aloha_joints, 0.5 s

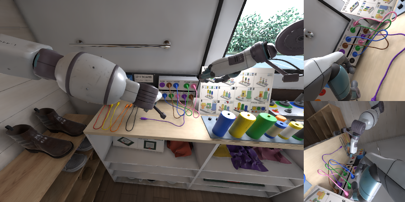R joints 151 75 -99 120 102 -48 -54, 708 -280 253, 64 -6 -77, 9 100 -1, 14, tips 24 34 133, 26 82 135, 8 55 93. L joints 146 30 -119 121 37 -68 72, 751 11 73, 39 30 -87, -83 52 -20, 13, tips 25 -34 133, 26 -82 135, 9 -54 93. Torso joints 289. Base. Head 0 35. Camera 263 0 455, 81 0 -58, 0 -100 0
[2.556, 0.521, -2.075, 2.112, 0.644, -1.193, 1.257, 0.11, 0.025, -0.034, 0.133, 0.026, -0.082, 0.135, 0.009, -0.054, 0.093, 2.629, 1.313, -1.734, 2.090, 1.781, -0.833, -0.937, 0.11, 0.024, 0.034, 0.133, 0.026, 0.082, 0.135, 0.008, 0.055, 0.093, 0.289, 0.000, 0.000, 0.000, -0.002, 0.619]

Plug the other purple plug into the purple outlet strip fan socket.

[2.539, 0.435, -2.069, 2.079, 0.877, -1.455, 1.387, 0.11, 0.025, -0.034, 0.133, 0.026, -0.082, 0.135, 0.009, -0.054, 0.093, 2.631, 1.313, -1.733, 2.090, 1.782, -0.834, -0.937, 0.12, 0.025, 0.034, 0.133, 0.026, 0.082, 0.135, 0.008, 0.055, 0.093, 0.288, 0.000, 0.000, 0.000, -0.001, 0.620]
